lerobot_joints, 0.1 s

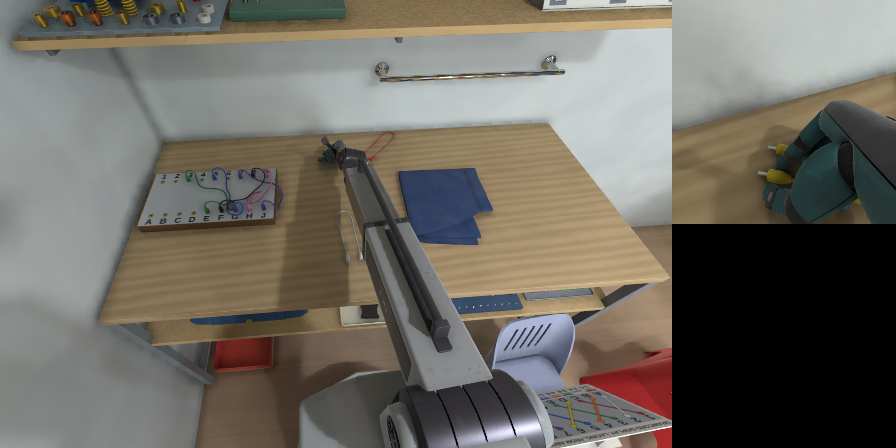R joints -5 77 219 17 -23 41, 900 138 844, 36 63 -69, 85 -52 -3, 4, tips 15 31 122, 15 64 122, 6 36 86, -9 31 78, -18 32 70. Torso joints 635. Base. Head -5 53. Camera 28 165 1606, 60 -5 -80, -8 -100 0
{"j1.pos": -5.2, "j2.pos": 76.8, "j3.pos": 218.7, "j4.pos": 17.5, "j5.pos": -22.5, "j6.pos": 40.6, "grip.pos": 5, "thumb_x.pos": 15.0, "thumb_y.pos": 30.8, "thumb_z.pos": 122.3, "index_x.pos": 15.4, "index_y.pos": 64.2, "index_z.pos": 122.5, "middle_x.pos": 6.2, "middle_y.pos": 35.9, "middle_z.pos": 86.3, "ring_x.pos": -9.0, "ring_y.pos": 31.3, "ring_z.pos": 78.5, "little_x.pos": -18.4, "little_y.pos": 32.0, "little_z.pos": 70.3, "t1.pos": 634.6, "forward.pos": 0.0, "left.pos": 0.0, "turn_left.pos": 0.0, "pan.pos": -4.6, "tilt.pos": 53.2}

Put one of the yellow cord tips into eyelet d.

{"j1.pos": -5.2, "j2.pos": 76.6, "j3.pos": 219.3, "j4.pos": 17.6, "j5.pos": -22.3, "j6.pos": 40.4, "grip.pos": 4, "thumb_x.pos": 14.7, "thumb_y.pos": 30.8, "thumb_z.pos": 121.4, "index_x.pos": 15.6, "index_y.pos": 63.7, "index_z.pos": 122.1, "middle_x.pos": 6.1, "middle_y.pos": 35.9, "middle_z.pos": 86.5, "ring_x.pos": -9.1, "ring_y.pos": 31.1, "ring_z.pos": 78.0, "little_x.pos": -17.5, "little_y.pos": 32.2, "little_z.pos": 71.2, "t1.pos": 634.6, "forward.pos": 0.1, "left.pos": -0.2, "turn_left.pos": 0.0, "pan.pos": -4.7, "tilt.pos": 53.2}
